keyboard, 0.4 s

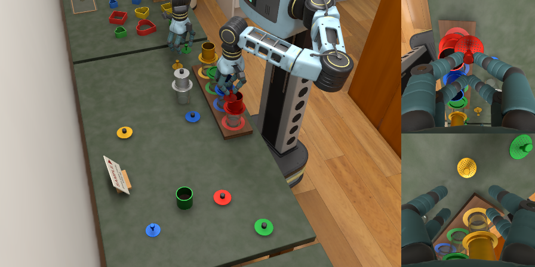R -77 1010 1388, 1 100 0, 60 0 80, 53, tips 18 -35 131, 19 35 131, -19 35 131, -19 -34 131. L 95 918 1032, -1 100 -1, -95 -1 -33, 8, tips 19 13 130, 19 -12 131, -19 -5 130, -19 6 130. Base. Camera 1128, 0 74 67, 100 0 0

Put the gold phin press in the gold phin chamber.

R> a3 f31 w2 q1 L> d11 f9 w21 e1 x8
